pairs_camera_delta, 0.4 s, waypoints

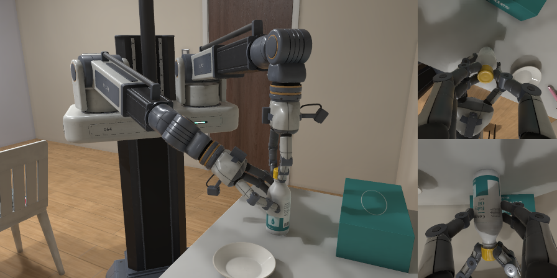R 138 128 687, 81 58 -11, 31 -26 92, 40, tips 0 -28 145, 12 28 146, -12 29 146. L 146 67 666, 0 96 27, -5 27 -96, 17, tips 0 16 144, 12 -17 146, -12 -18 146. Camera 377, -1 -96 -27

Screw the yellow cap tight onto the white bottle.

R: position x=-1 y=+3 z=+1 rotation rx=+0.1 ry=+0.0 rz=+0.0 grip=-15 thumb thumb_x=+0 thumb_y=+28 thumb_z=-11 index index_x=+0 index_y=-20 index_z=-6 middle middle_x=+0 middle_y=-23 middle_z=-7 | L: position x=-1 y=+2 z=+0 rotation rx=+0.1 ry=+40.8 rz=+11.4 grip=-15 thumb thumb_x=+0 thumb_y=-24 thumb_z=-12 index index_x=+0 index_y=+20 index_z=-8 middle middle_x=+0 middle_y=+21 middle_z=-9
